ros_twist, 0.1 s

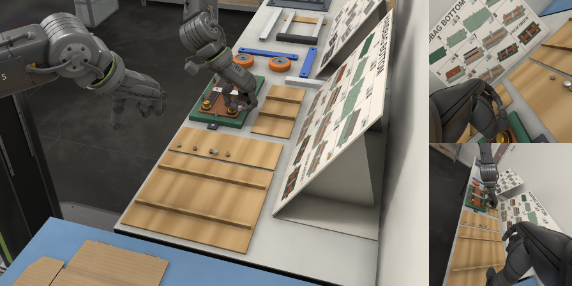R 457 -206 205, 0 1 -100, 57 82 1, 39, tips 13 4 97, 13 74 98, 5 37 63, -8 34 55, -18 33 50. L 542 102 48, 1 0 -100, -100 0 -1, 2, tips 15 -28 90, 16 -48 92, 6 -38 52, -8 -36 48, -18 -35 43. Base. Camera 794 -787 663, -27 75 -61, 95 32 -2

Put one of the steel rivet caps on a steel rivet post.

right_twist: {linear: {x: 0.000, y: 0.000, z: 0.000}, angular: {x: 0.00, y: 0.00, z: 0.00}}
right_gripper: {position: 0.039}
right_thumb: {thumb_x: 0.000, thumb_y: 0.000, thumb_z: 0.000}
right_index: {index_x: 0.000, index_y: 0.000, index_z: 0.000}
right_middle: {middle_x: 0.000, middle_y: 0.000, middle_z: 0.000}
right_ring: {ring_x: 0.000, ring_y: 0.000, ring_z: 0.000}
right_little: {little_x: 0.000, little_y: 0.000, little_z: 0.000}
left_twist: {linear: {x: -0.065, y: 0.088, z: -0.004}, angular: {x: 0.00, y: 0.00, z: 0.00}}
left_gripper: {position: 0.000}
left_thumb: {thumb_x: 0.000, thumb_y: 0.000, thumb_z: 0.000}
left_index: {index_x: 0.000, index_y: 0.000, index_z: 0.000}
left_middle: {middle_x: 0.000, middle_y: 0.000, middle_z: 0.000}
left_ring: {ring_x: 0.000, ring_y: 0.000, ring_z: 0.000}
left_little: {little_x: 0.000, little_y: 0.000, little_z: 0.000}
cmd_vel: {linear: {x: 0.000, y: 0.000}, angular: {z: 0.00}}
